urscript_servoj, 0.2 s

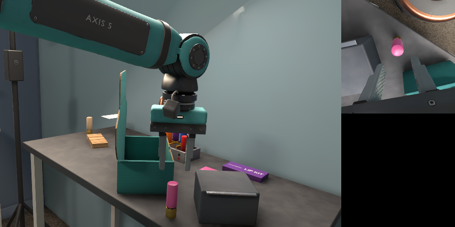R joints 9 -24 126 1 79 -52, 402 -52 113, 0 1 -100, -68 74 1, 42. Base. Camera -28 -395 329, 75 63 -19, 65 -76 6
servoj([0.1585, -0.4203, 2.1906, 0.0112, 1.3741, -0.9040])
rq_move(157)
set_base([0.000, 0.000, 0.0000])

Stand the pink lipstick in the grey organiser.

servoj([0.1911, -0.4356, 2.2127, 0.0031, 1.3703, -0.9352])
set_base([0.000, 0.000, -0.0001])
